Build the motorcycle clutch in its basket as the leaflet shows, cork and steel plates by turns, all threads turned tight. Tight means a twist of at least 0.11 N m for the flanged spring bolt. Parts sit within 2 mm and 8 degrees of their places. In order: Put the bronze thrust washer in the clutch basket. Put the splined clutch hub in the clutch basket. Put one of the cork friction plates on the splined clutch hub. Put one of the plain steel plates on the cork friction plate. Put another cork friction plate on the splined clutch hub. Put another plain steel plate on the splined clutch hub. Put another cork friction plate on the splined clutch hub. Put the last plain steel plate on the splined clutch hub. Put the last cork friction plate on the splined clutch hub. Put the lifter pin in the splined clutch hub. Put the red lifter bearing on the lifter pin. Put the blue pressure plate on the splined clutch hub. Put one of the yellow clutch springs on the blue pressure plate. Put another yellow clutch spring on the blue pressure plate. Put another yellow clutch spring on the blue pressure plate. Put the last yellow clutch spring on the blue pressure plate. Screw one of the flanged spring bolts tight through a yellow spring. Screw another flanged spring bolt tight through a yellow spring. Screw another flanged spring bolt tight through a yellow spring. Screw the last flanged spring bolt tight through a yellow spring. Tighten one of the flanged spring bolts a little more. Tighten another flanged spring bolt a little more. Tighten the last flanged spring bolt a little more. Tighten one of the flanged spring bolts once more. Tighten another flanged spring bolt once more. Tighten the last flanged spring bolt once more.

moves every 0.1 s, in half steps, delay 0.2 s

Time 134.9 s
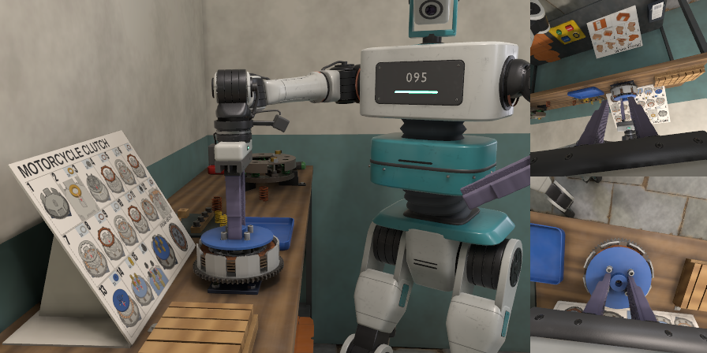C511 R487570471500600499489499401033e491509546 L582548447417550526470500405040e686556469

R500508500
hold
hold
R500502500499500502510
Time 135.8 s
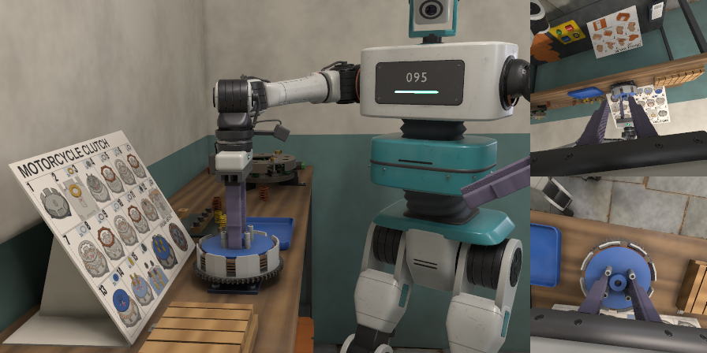C511 R487574471500600499489499401042e491510546 L582548447417550526470500405040e686556469

R500494500
R500480500
R500456500
R499436502
R496434520500504500488
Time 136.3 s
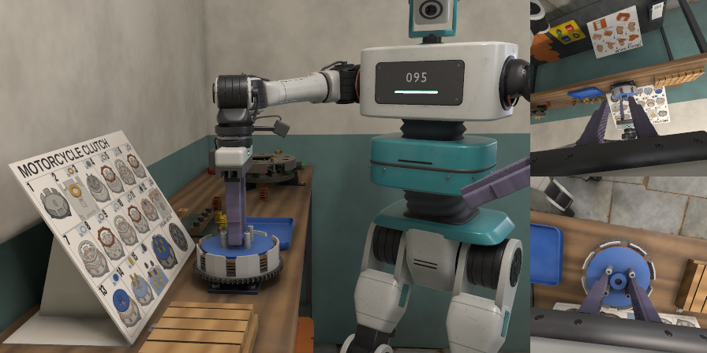C511 R487571471500600500489500401042e491509546 L582548447417550526470500405040e686556469

R492452551500510500500
R484474580500514500500
R481490603501516498500
R481502613501514498500
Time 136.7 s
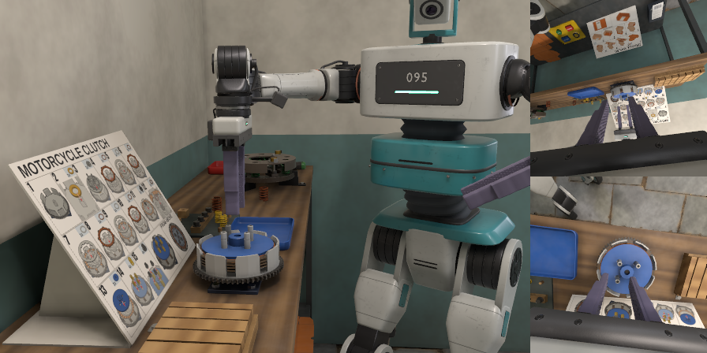C511 R486559478499600499485499401042e487504551 L582548447417550526470500405040e686556469

R480510617503512499500
R482516618503514499500
R481518615501514498500
R481520615502514496500
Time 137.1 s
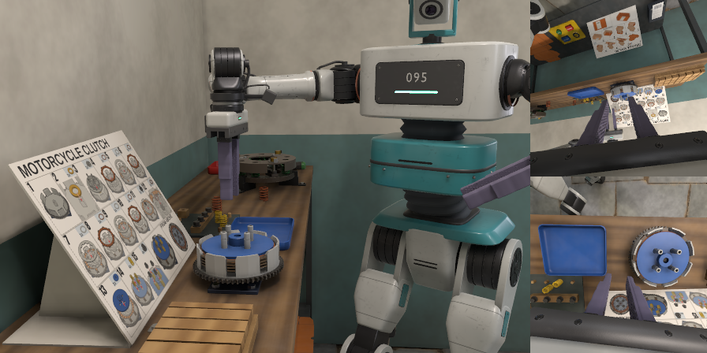C511 R482559500499600499476499403030e479506574 L582548447417550526470500405040e686556469

R481522615503512497500
R481526613503514499500
R482532612503516499500
R485540595501514498500
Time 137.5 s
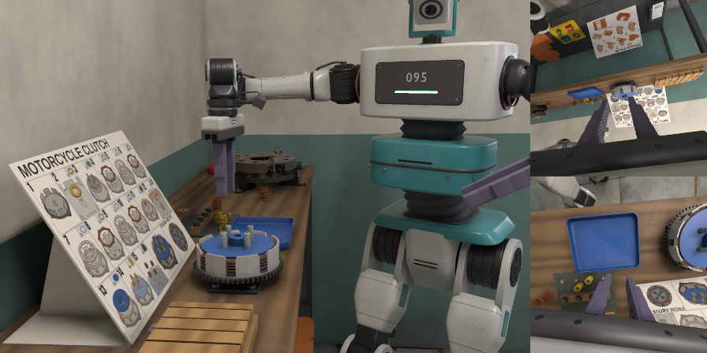C511 R478564529500600499464499407030e478508601 L582548447417550526470500405040e686556469

R487548573500512500500
R492548544502508501500
R497536518
R499522502
